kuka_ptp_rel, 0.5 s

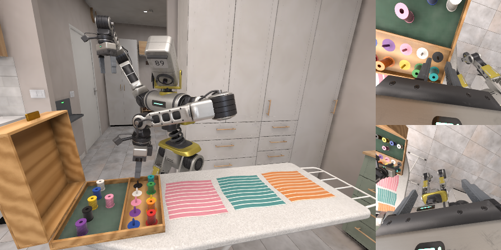R joints 163 25 -118 82 -28 109 -129, 316 -129 1338, 0 0 -100, 0 -100 0, 110. L joints 111 57 -118 124 90 -68 31, 384 203 949, 12 -8 -99, -56 -83 0, 34. Torso joints 419. Base. Camera 708 748 1310, -72 -64 -26, -67 74 2

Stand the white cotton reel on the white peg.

R: PTP_REL {A1 0.00, A2 -0.07, A3 0.02, A4 -0.15, A5 0.02, A6 0.10, A7 -0.03}
L: PTP_REL {A1 -4.15, A2 -14.53, A3 3.70, A4 -16.58, A5 4.78, A6 0.86, A7 -2.53}
